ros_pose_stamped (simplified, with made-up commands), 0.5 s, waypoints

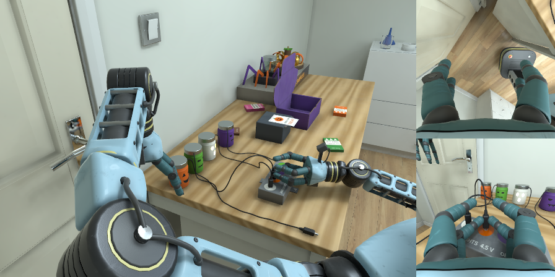R 525 66 78, 31 95 4, 95 -31 2, 25, tips 18 -22 131, 19 19 131, -19 11 130, -19 -10 130. L 362 439 192, 0 0 -100, 0 -100 0, 112, tips 19 66 131, 19 -66 131, -19 -66 131, -19 66 131. Base. Camera -151 411 576, 86 -18 -47, -21 -98 -2
right_pose: {position: {x: 0.5251, y: 0.0661, z: 0.0777}, orientation: {x: -0.558, y: -0.411, z: -0.588, w: 0.417}}
right_gripper: {position: 0.0252}
right_thumb: {thumb_x: 0.0184, thumb_y: -0.0221, thumb_z: 0.1312}
right_index: {index_x: 0.0186, index_y: 0.0192, index_z: 0.1311}
right_middle: {middle_x: -0.0186, middle_y: 0.0111, middle_z: 0.1304}
right_ring: {ring_x: -0.0186, ring_y: -0.0105, ring_z: 0.1301}
left_pose: {position: {x: 0.3618, y: 0.4387, z: 0.1922}, orientation: {x: 1.000, y: 0.000, z: 0.000, w: 0.000}}
left_gripper: {position: 0.1117}
left_thumb: {thumb_x: 0.0186, thumb_y: 0.0661, thumb_z: 0.1310}
left_index: {index_x: 0.0186, index_y: -0.0661, index_z: 0.1310}
left_middle: {middle_x: -0.0186, middle_y: -0.0661, middle_z: 0.1310}
left_ring: {ring_x: -0.0186, ring_y: 0.0661, ring_z: 0.1310}
base: {forward: 0.0000, left: 0.0000, turn_left: 0.000}

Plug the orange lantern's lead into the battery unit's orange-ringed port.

right_pose: {position: {x: 0.5250, y: 0.0661, z: 0.0604}, orientation: {x: -0.565, y: -0.413, z: -0.579, w: 0.417}}
right_gripper: {position: 0.0253}
right_index: {index_x: 0.0186, index_y: 0.0192, index_z: 0.1308}
right_middle: {middle_x: -0.0186, middle_y: -0.0362, middle_z: 0.0826}
right_ring: {ring_x: -0.0186, ring_y: 0.0363, ring_z: 0.0834}
left_pose: {position: {x: 0.3630, y: 0.4388, z: 0.1920}, orientation: {x: 1.000, y: 0.000, z: 0.000, w: 0.000}}
base: {forward: 0.0001, left: -0.0002, turn_left: 0.000}
